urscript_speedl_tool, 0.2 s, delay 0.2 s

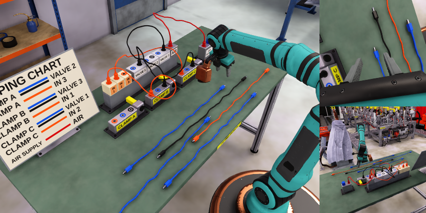R 310 799 1134, 25 94 22, 65 0 -76, 55. Base. Camera 908, 0 67 74, 100 0 0

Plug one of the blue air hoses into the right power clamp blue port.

speedl(in_tool([-0.017, 0.013, 0.041, 0.05, 0.08, -0.07]), a=5)
rq_move(128)
set_base([0.000, 0.000, 0.00])
